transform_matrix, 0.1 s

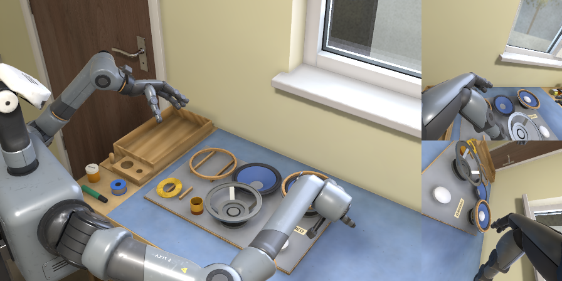R 718 -348 189, 62 -11 -78, 24 97 5, 96, tips 17 -13 122, 29 106 123, 6 107 125, -13 40 67. L 530 152 327, 21 -71 -67, -94 -33 5, 96, tips 17 13 122, 29 -106 123, 6 -107 125, -18 -107 121. Base. Camera -146 -1007 1193, 46 66 -59, 80 -60 -4
right matrix: -0.751 0.235 0.617 0.718 0.215 0.971 -0.108 -0.348 -0.625 0.052 -0.779 0.189; gripper: 0.096; thumb: 0.017 -0.013 0.122; index: 0.029 0.106 0.123; middle: 0.006 0.107 0.125; ring: -0.013 0.040 0.067
left matrix: 0.258 -0.942 0.213 0.530 -0.618 -0.330 -0.713 0.152 0.743 0.052 -0.668 0.327; gripper: 0.096; thumb: 0.017 0.013 0.122; index: 0.029 -0.106 0.123; middle: 0.006 -0.107 0.125; ring: -0.018 -0.107 0.121
base: 0.000 0.000 0.000

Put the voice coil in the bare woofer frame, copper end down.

right matrix: -0.751 0.234 0.618 0.718 0.215 0.971 -0.107 -0.348 -0.625 0.053 -0.779 0.189; index: 0.029 0.106 0.124; ring: -0.013 0.040 0.068
left matrix: 0.282 -0.949 0.144 0.527 -0.655 -0.300 -0.694 0.095 0.701 0.101 -0.706 0.310
